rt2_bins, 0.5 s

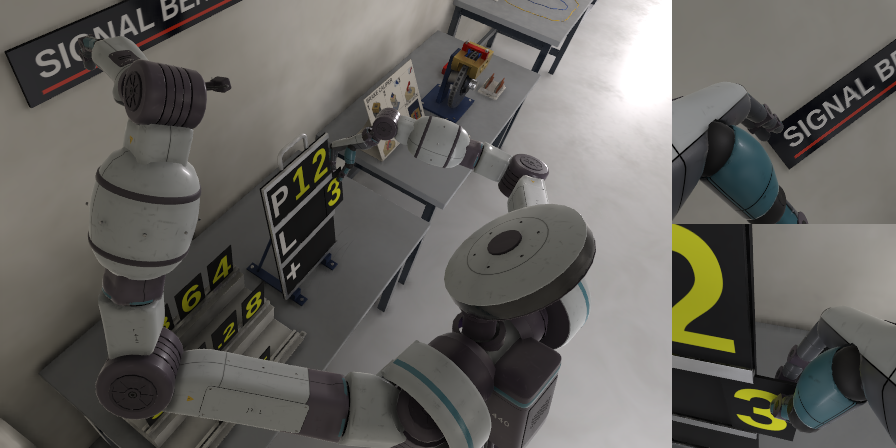R 769 -315 329, -21 40 -89, 98 13 -17, 0, tips 22 46 153, 30 65 155, 6 67 154. L 718 339 961, 49 0 -87, -87 0 -49, 119, tips 21 14 152, 30 -130 154, 6 -130 154. Camera -5 595 1511, 40 -50 -77, -68 -73 11

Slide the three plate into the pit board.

0 127 133 128 128 128 128 251 126 118 131 129 135 130 128 131 129 128 128 128 128 128 128 0 128 128 128 128 128 128 128 128 128
